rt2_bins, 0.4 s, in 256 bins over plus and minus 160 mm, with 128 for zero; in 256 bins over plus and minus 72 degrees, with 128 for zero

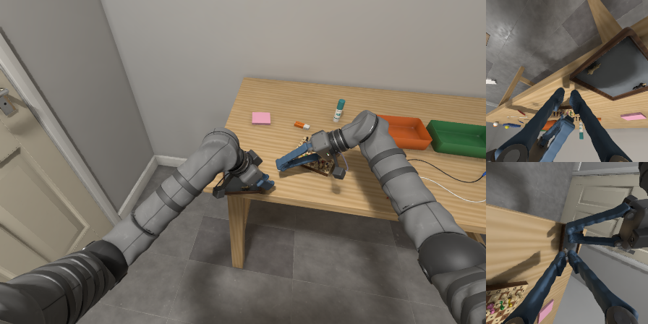R 639 15 81, -7 79 -61, -46 52 72, 4. L 590 54 48, 41 -41 -81, 73 68 3, 12. Camera 99 17 629, 68 15 -71, 21 -98 0

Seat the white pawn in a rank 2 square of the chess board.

0 165 114 130 108 112 120 245 118 152 131 144 137 117 230
